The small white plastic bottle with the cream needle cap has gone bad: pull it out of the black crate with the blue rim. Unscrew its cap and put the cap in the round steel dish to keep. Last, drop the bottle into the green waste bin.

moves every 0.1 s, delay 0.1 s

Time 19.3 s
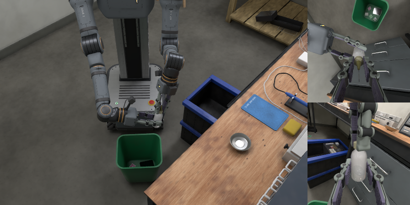C552 R500762430597524501508471405034e427717503 L505748435478593470581535548022e516735523

L500498501517431522500
L500498501516431522500
L500498501516431522500
L500498501516431522500
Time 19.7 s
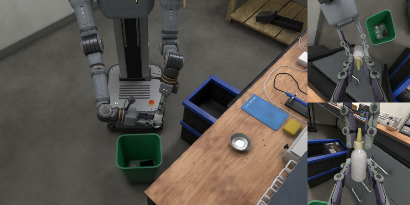C552 R500762430597524501508471405034e427717503 L505747435478593470514533593022e516735522

L500498501516431523500
L500498501516431523500
L500498501516431523500
L500498501515439520500
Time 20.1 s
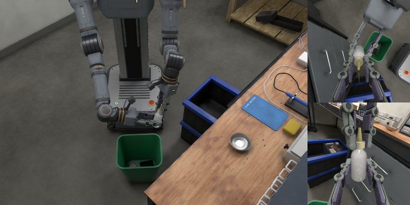C552 R500762430597524501508471405034e427717503 L505747435478593470438511578022e516735523

L500498501510458514500
hold
hold
hold
